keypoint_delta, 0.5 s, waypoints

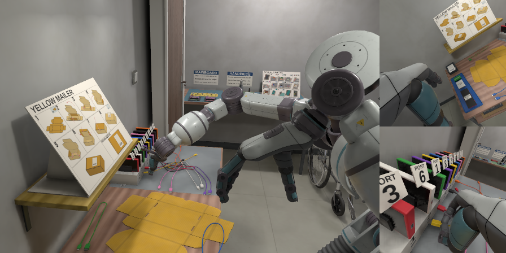R -201 803 1422, -30 95 -3, -1 2 100, 0, tips 24 52 134, 27 68 136, 9 55 79. L 152 346 539, 0 100 0, 100 0 -8, 119, tips 21 14 152, 30 -130 154, 6 -130 154. Base. Camera 825, 1 35 94, 100 -2 0

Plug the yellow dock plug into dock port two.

R494503485493498510502498519t503520487i504481488m500500500 L500500500501500499501500501 B500500500
